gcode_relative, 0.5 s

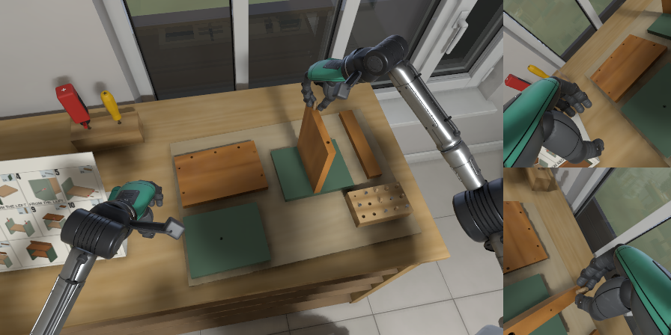R 678 -100 256, 0 0 -100, 83 56 0, 11, tips 15 33 124, 24 58 126, 6 59 125, -10 40 64, -21 39 58. L 488 303 235, -1 -1 -100, -97 25 1, 50, tips 15 -14 124, 21 -79 125, 4 -79 125, -13 -80 121, -28 -81 109. Base. Camera 191 179 880, 49 -12 -87, -24 -97 1

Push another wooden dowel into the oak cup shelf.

T1 G91 G1 X0.8 Y0.2 Z14.3 A0.0 B0.0 C0.0 S17.1
T1 M100 (index) 0.0 1.0 0.0
T1 M100 (ring) 0.1 -0.1 1.2
T2 G91 G1 X0.0 Y0.0 Z0.0 A0.0 B0.0 C0.0 S49.8
